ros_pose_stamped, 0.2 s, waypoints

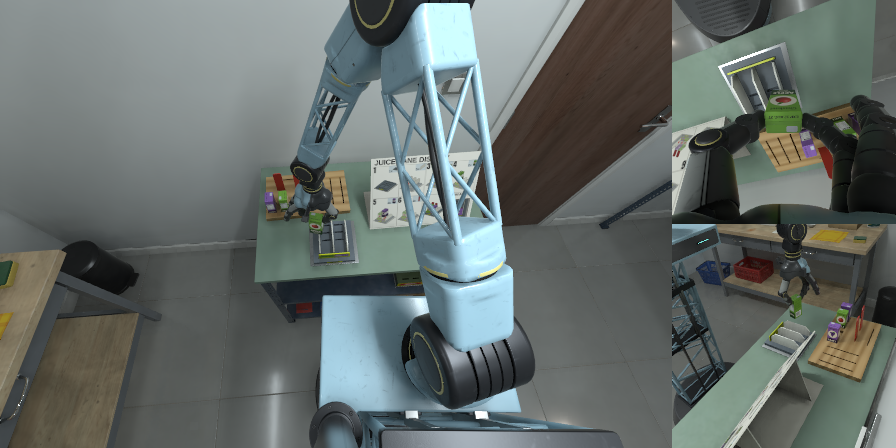R 519 278 207, 1 1 -100, 26 96 1, 40, tips 0 -34 175, 30 95 176, 0 30 177, -30 100 175. Base. Camera 6 205 1070, 49 0 -87, 1 -100 0
pose: {position: {x: 0.5192, y: 0.2779, z: 0.2075}, orientation: {x: 0.133, y: 0.991, z: 0.005, w: 0.004}}
gripper: {position: 0.0404}
thumb: {thumb_x: 0.0000, thumb_y: -0.0335, thumb_z: 0.1753}
index: {index_x: 0.0303, index_y: 0.0950, index_z: 0.1761}
middle: {middle_x: 0.0000, middle_y: 0.0302, middle_z: 0.1771}
ring: {ring_x: -0.0303, ring_y: 0.1000, ring_z: 0.1746}
base: {forward: 0.0000, left: 0.0000, turn_left: 0.000}

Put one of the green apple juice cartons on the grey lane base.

pose: {position: {x: 0.4853, y: 0.2514, z: 0.1864}, orientation: {x: 0.023, y: 1.000, z: 0.005, w: 0.000}}
gripper: {position: 0.0257}
thumb: {thumb_x: 0.0000, thumb_y: -0.0201, thumb_z: 0.1716}
index: {index_x: 0.0303, index_y: 0.0958, index_z: 0.1760}
middle: {middle_x: 0.0000, middle_y: 0.0111, middle_z: 0.1711}
ring: {ring_x: -0.0303, ring_y: 0.0997, ring_z: 0.1748}
